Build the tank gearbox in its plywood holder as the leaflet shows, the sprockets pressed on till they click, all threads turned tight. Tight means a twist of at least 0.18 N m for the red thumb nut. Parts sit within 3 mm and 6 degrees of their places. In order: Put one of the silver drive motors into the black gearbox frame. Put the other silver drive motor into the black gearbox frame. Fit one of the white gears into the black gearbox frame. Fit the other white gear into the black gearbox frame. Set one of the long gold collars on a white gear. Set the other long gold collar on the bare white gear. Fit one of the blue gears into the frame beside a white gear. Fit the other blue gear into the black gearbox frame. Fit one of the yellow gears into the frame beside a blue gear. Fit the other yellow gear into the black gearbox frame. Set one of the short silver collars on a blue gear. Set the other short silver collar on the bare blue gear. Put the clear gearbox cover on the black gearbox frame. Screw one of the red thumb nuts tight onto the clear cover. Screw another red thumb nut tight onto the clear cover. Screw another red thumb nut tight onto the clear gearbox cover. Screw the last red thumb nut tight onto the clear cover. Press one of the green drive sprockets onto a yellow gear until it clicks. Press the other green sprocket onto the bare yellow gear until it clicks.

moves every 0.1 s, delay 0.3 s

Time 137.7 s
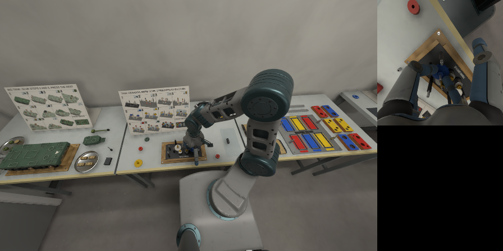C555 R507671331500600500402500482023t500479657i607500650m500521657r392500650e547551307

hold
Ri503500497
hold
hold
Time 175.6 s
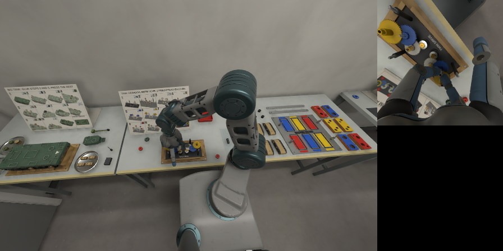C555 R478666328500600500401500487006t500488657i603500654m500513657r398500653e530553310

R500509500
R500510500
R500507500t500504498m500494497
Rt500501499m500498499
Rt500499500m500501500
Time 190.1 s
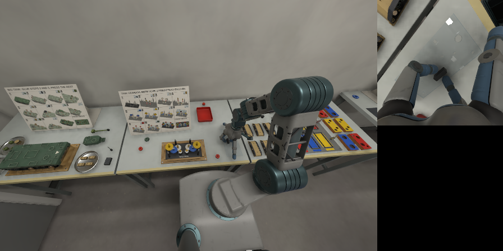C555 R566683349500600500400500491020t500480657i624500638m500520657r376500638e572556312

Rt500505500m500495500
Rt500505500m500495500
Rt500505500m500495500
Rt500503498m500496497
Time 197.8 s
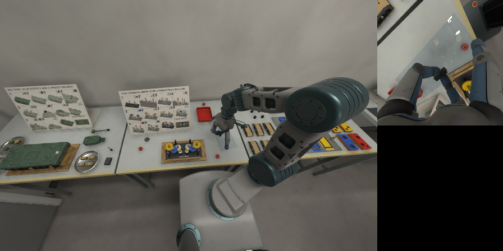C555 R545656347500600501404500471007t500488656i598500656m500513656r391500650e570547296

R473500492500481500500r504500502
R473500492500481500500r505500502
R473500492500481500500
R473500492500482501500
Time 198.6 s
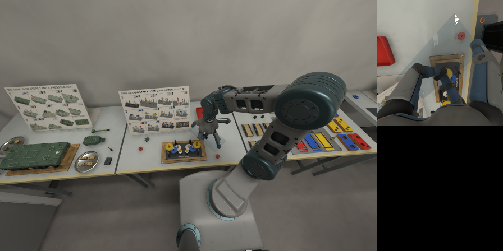C555 R523655341500600500432500426007t500488656i597500656m500513656r402500655e564547298

R473500492500482500500
R472500492500482500500
R472500493500481500500
R473500492500481500500
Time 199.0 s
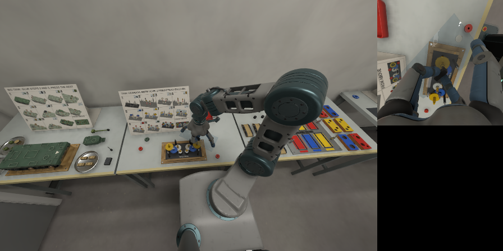C555 R510655337500600500458500409007t500488656i597500656m500513656r402500655e557547302

R473500491500482501500
R474500490500482501500
R478500488500482500500e487504501
R488502485500484500500
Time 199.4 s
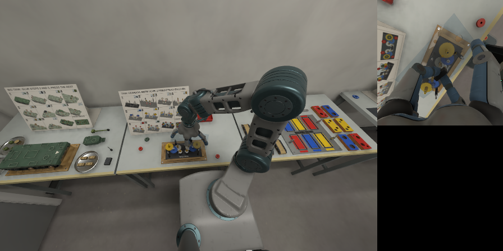C555 R498655333500600500484500401007t500488656i597500656m500513656r402500655e550548305

R498504484500487501500
R502506490500493501500
R501507496
R500506499500500500500
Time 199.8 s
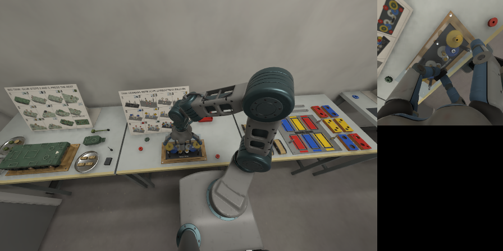C555 R492656327500600500507500400007t500488656i597500656m500513656r402500655e547549305

R500504500
R501502500
hold
hold
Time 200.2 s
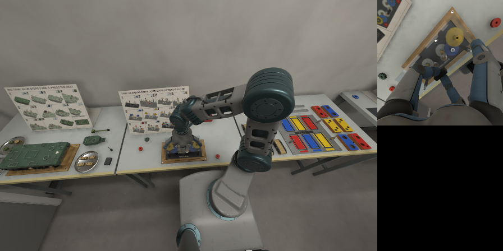C555 R493659326500600500510500400007t500488656i597500656m500513656r402500655e546549305

hold
R500501500501500500500
R499502500
R499503500501500500500
R500504500
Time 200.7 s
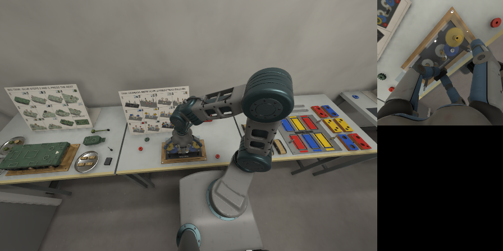C555 R493659326500600501509501400007t500488656i597500656m500513656r402500655e546549305

R501505500
R500505500
R499505500
R500505500
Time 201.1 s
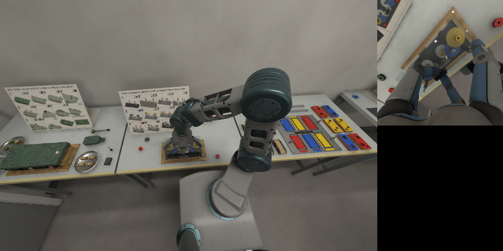C555 R493661326500600501509501400007t500488656i597500656m500513656r402500655e544549305

R500504500
R500504500
R500505500
R500505500
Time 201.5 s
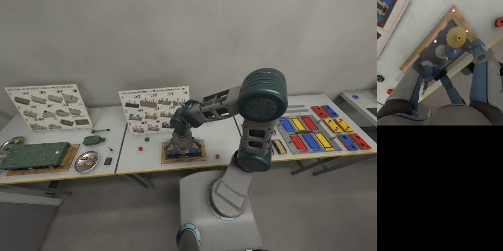C555 R493663326500600501509501400007t500488656i597500656m500513656r402500655e543550306

R500503500
hold
hold
R501501500t500507497m500490495
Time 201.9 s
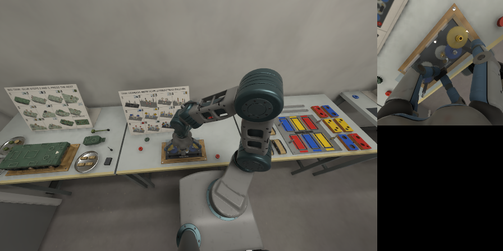C555 R493665326500600501509501400007t500487656i597500656m500513656r402500655e542550306

Rt500502499m500498499
Rt500498500m500502500
Rt500496500m500504500
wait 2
Rt500497500i502500499r498500499
Rm500503501
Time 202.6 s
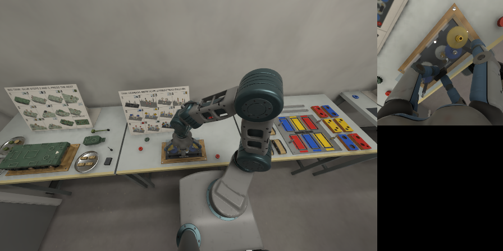C555 R493665326499600501509501400012t500485656i597500656m500516656r402500655e542550306

hold
Rt500498501m500503501
Rm500503501
Rt500499501
R500496500m500503502
R500491500499500499500
R499486500i508500496m500501500r492500496
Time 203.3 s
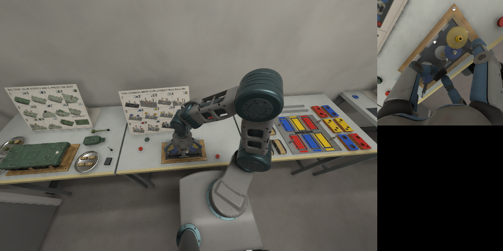C555 R493665326499600501509502400016t500482656i599500655m500517656r401500655e542550306

R499483500499500500500i514500492r484500491
R500487500i515500491m500499500r482500489
R500494500i514500490m500500501r484500489
R500499500t500499500i512500491r489500491
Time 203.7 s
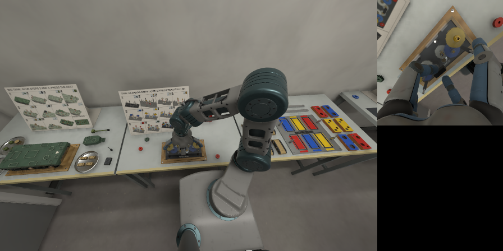C555 R493660326500600500509500400019t500481657i605500652m500519657r394500651e545549305

Ri510500492
hold
Rt500498501i503500498m500502500
Rt500486505i496500503m500515504r504500503
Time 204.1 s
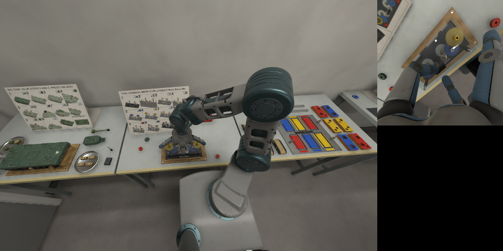C555 R493658326500600500509500400019t500481657i619500642m500519658r379500641e546549305

Rt500460508i485500512m500540507r515500511
Rt500440502i475500516m500561502r524500515
Rt500442495i475500515m500560496r525500515
Rt500463492i482500509m500541493
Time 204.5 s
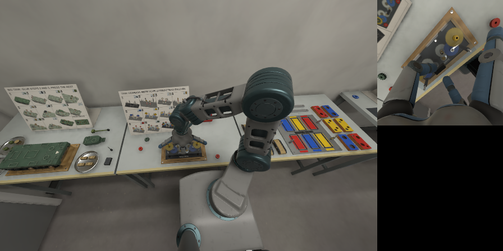C555 R493658326500600500509500400049t500465663i619500643m500533662r382500643e546549305

hold
Rm500508497
hold
R501499500t500509500i491500500m500493499r509500500
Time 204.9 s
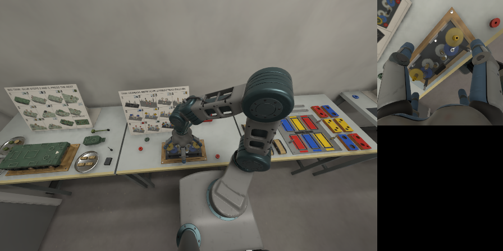C555 R493658326500600500509500400160t500408658i595500657m500590659r405500657e546549305

R505494500t500513500i487500500m500488500r512500500
R512491499500501500500t500512500i488500500m500488500
R525494498500504500500t500511500i489500500m500489500r510500499
R537499497500508500500t500512500i488500500m500489500r510500500
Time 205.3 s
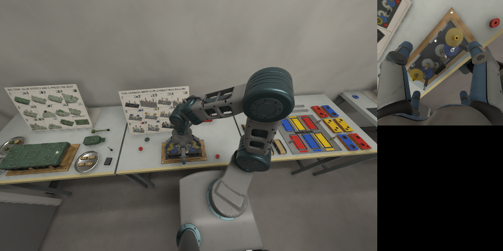C555 R494657326500600500509500400153t500415658i587500658m500587658r413500658e547548304

R547503496500511500500t500512500i489500500m500489500r511500500
R551505496500513500500t500511500i489500500m500489500r511500500
R552506496500513500500t500512500i489500500m500489500r511500500e532500474
R552506496500513500500t500512500i489500500m500489500r511500500e527501470
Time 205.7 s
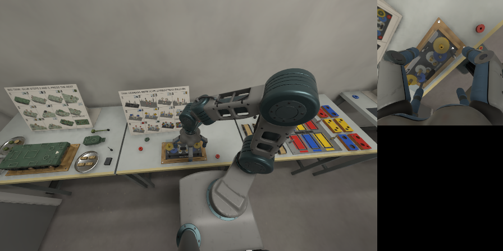C555 R505656325500600500501500400128t500428658i575500658m500575658r424500658e555547301

R553506494500513499500t500512500i489500500m500489500r511500500e523501469
R550509495500513499500t500512500i489500500m500489500r511500500e517501472
R546517497499511500500t500512500i488500500m500489500r511500500e508503479
R539523497500508500500t500512500i488500500m500488500r512500500e500504491
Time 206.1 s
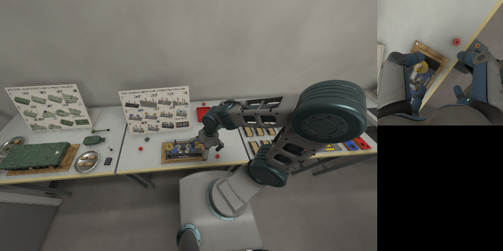C555 R529659324500600501480500402098t500444658i561500658m500561658r438500658e571546288

R523526498t500512500i488500500m500488500r512500500e493505504
R509525500500502499500t500513500i488500500m500487500r512500500e489507512
R502520500t500513500i487500500m500487500r513500500
R501514500t500512500i487500500m500487500r513500500
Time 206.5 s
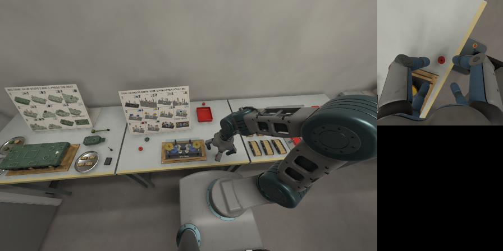C555 R545668323500600500469500405070t500459658i547500658m500548658r451500658e572548283

R500507500t500506500i487500500m500487500r513500500
Rt500501499i492500499m500495499r510500499
Rt500505498i494500497m500493497r507500497
Rt500501500i496500500m500495500r505500500
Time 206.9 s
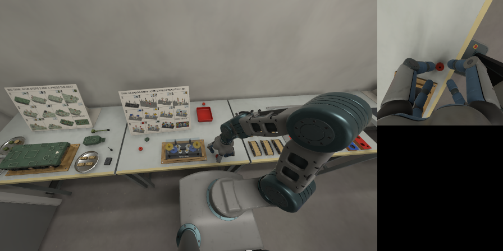C555 R546674322500600500468500405043t500472658i535500658m500535658r464500658e569550287

Rt500504499i494500498m500492498r506500498
Rt500507497i488500496m500488496r511500496
R500505500t500499500i501500500m500501500r499500500
R500513500t500501499i498500499m500497499r503500499
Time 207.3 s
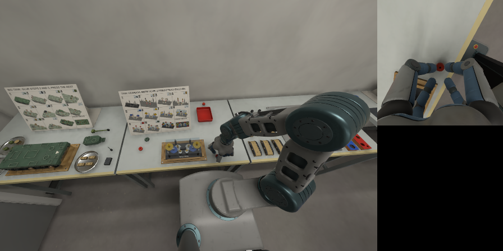C555 R545674322500600500468500405032t500475657i527500657m500527657r473500657e568550288

R499519500t500495502i505500503m500505503r496500503
R499520500
R500516500
R500512500t500500501i500500501m500500501r500500501
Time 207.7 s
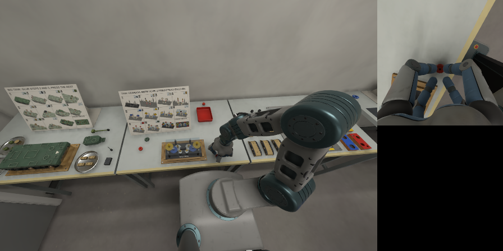C555 R545679322500600500468500405026t500477656i523500655m500522656r477500655e566552291

R500507500t500504500i496500500m500496500r504500500
R500503500t500504500m500495500r505500500
Rt500505500i495500500m500495500r505500500
Rt500504500i496500500m500496500r504500500
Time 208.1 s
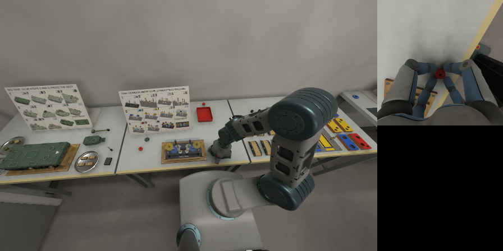C555 R545684323500600500468500405029t500476657i524500657m500523657r476500657e563554296

Rt500504500i496500500m500495500r505500500
Rt500501499i499500499m500498499r501500499
Rt500503498i494500497m500494497r506500497
Rt500506497i490500495m500489495r510500495
Rt500508496i488500494m500488494r512500494
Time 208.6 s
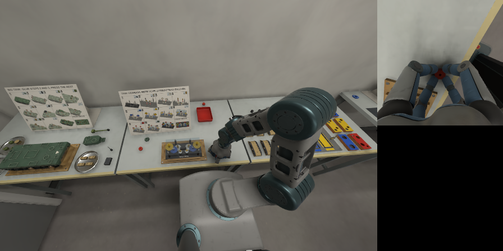C555 R545684323500600500468500405021t500480658i521500658m500520658r480500658e563554296

Rr511500495
R499496500t500507497
R497489500500499500500i489500495
R490480500500494500500
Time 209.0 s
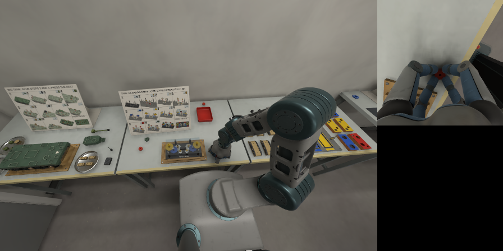C555 R545684323500600500468500405019t500481657i520500657m500519657r481500657e563554296

R481474501500487500500
R472468503500479500500
R466465503500472500500e503493487
R463463503500468500500
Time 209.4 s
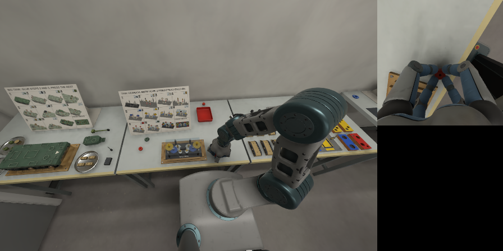C555 R541677323500600500477500403019t500481657i519500657m500519657r481500657e565551291

R462463502500467500500
R462468503500470500500e499495508
R465475503499475500500e496497515
R474490502499484500500e492499515
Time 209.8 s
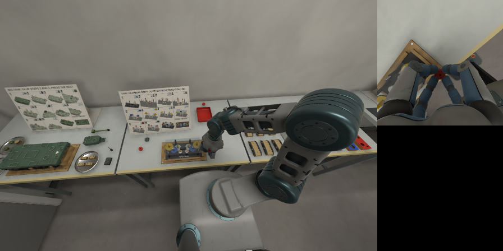C555 R526661324500600501520501402019t500481657i519500657m500519657r481500657e567548288

R486505501
R495512500500499500500
R499511500
R500508501
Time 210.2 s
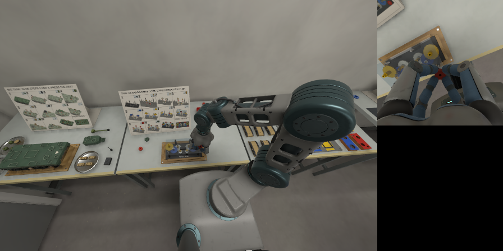C555 R516656324500600500543500410019t500481657i519500657m500519657r481500657e564547293

R500505500
R500503500
hold
hold
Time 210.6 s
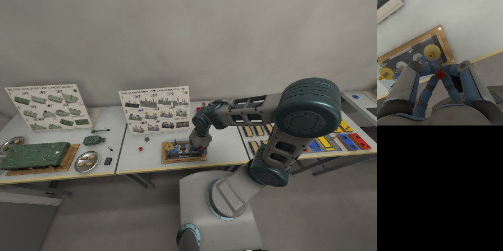C555 R515660324500600500543500410019t500481657i519500657m500519657r481500657e561548295

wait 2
R501501500
R501503500
R500505500
R500505500
R500505500
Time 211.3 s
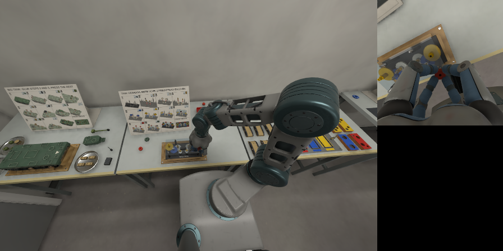C555 R515660324500600500543500410019t500481657i519500657m500519657r481500657e561548295

R500506500
R500506500
R500504500
hold
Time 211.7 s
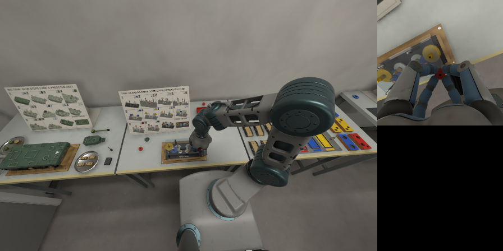C555 R515662324500600500543500410019t500481657i519500657m500519657r481500657e560548296

R500500500
hold
hold
hold
hold
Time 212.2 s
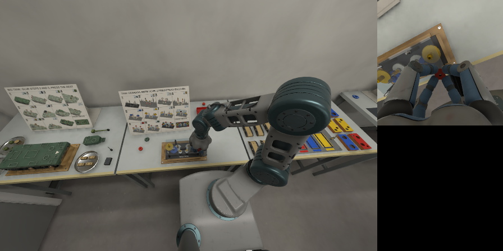C555 R515664324500600500543500410019t500481657i519500657m500519657r481500657e559549296

hold
R500500501500523500500
R500500501500547500500
R500500500500558500500
R500500500500559500500
R500500500500560500500e499503495
R500500500500560500500
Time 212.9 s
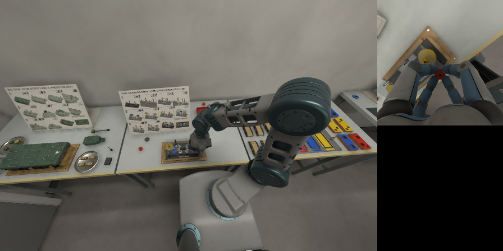C555 R515664324500600500491500400019t500481657i519500657m500519657r481500657e559549296

R500500500500559500500
R500501501500559500500
R500500501500559500500e500499503
R500500500500559500500
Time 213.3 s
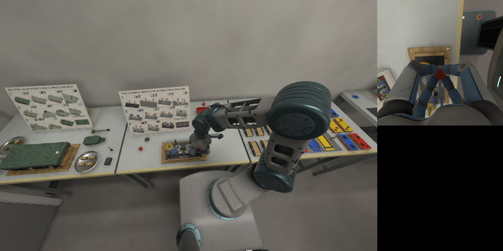C555 R515664324500600500419500441019t500481657i519500657m500519657r481500657e559550294

R500501500500559500500
R500500500500559501500e500500501
R500500500500559501500
R500501500500559500500
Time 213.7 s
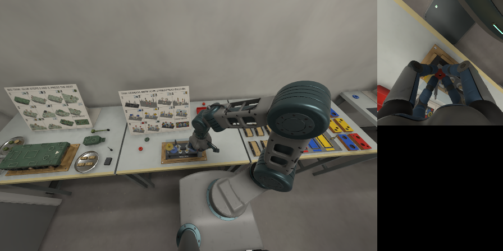C555 R515664324501600500403500523019t500481657i519500657m500519657r481500657e559550294

R500500500500559500500
R500500500500559500500e500500502
R500501500500559501500
R500501500500559501500
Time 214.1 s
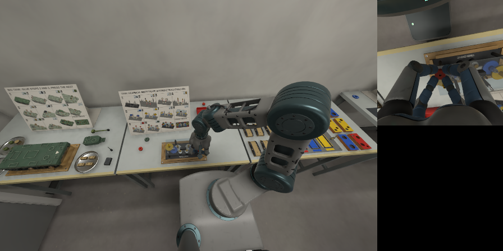C555 R515664325500600500453500588019t500481657i519500657m500519657r481500657e559550294

R500500500500560501500e500500501
R500501500500560500500
R499501501500559500500
R500500500500559500500e499500502
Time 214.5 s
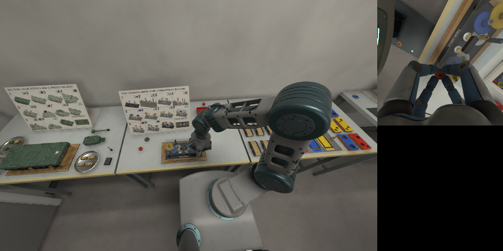C555 R515664325500600500536500593019t500481657i519500657m500519657r481500657e559550295

R500500501500559500500
R500501501500560500500t500505498i492500497m500492496r508500496
R500500500501560500500t500502499i497500499m500497499r503500499
R500501500501551500500t500499500i501500500m500501500r499500500
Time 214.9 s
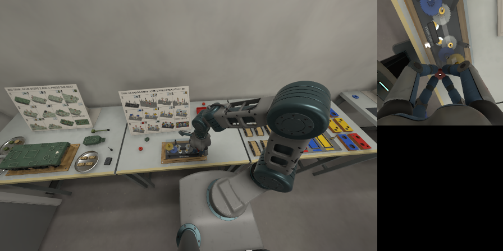C555 R515664324500600500594500535019t500481657i519500657m500519657r481500657e559550294

R500501500500511500500t500497500i503500500m500503500r497500500
R500501500500467500500t500496500i504500500m500504500r496500500
R500501501500443500500
R500500501500437500500
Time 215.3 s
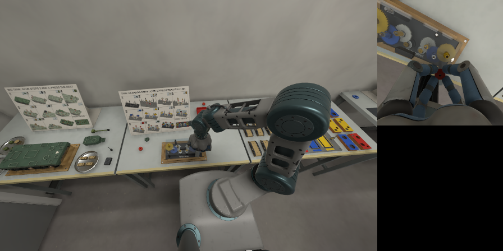C555 R515664325500600500597500476023t500479657i521500657m500521657r479500657e559550294

R500499500500437500500
R500500499500438500500t500499500i501500500m500502500r498500500
R500500500500438500500i501500500
R500500500500438499500i501500500
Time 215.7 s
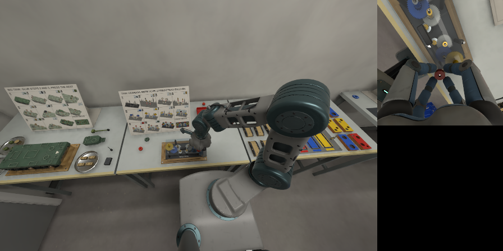C555 R515664325500600500581500558028t500476657i524500657m500523657r476500657e559549296

R500500500500438499500t500499500i501500500
R500500500500438500500e500500501
R500500500500438500500m500501500
R500500500500438499500
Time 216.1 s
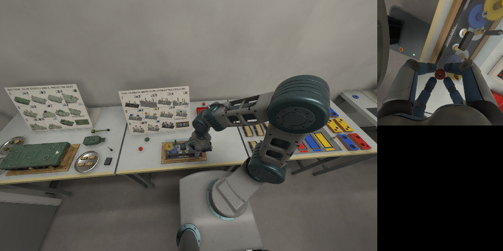C555 R515664324500600500517500599031t500475657i525500657m500525657r475500657e559548297

R500500500500438499500
R500500500500438499500e500500500
R500499500500438500500
R500500500500438500500
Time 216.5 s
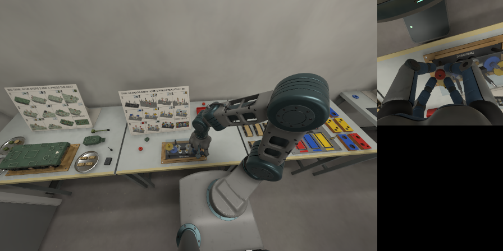C555 R515664325500600500433500575032t500474657i525500657m500526657r475500657e559548298

R500500500500437500500
R500500500500437499500e499502497
R500500500500438500500
R500500499500438500500
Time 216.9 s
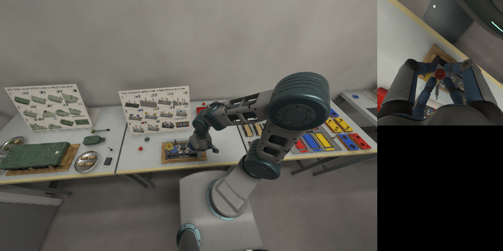C555 R515664324500600500401500483033t500474657i525500657m500526657r475500657e559547299

R499500501500438500500e500500499
R500500500500438500500
R501500499500438500500t500502499i496500498m500495498r505500498
R500500501501438500500t500503500i496500500m500496500r504500500
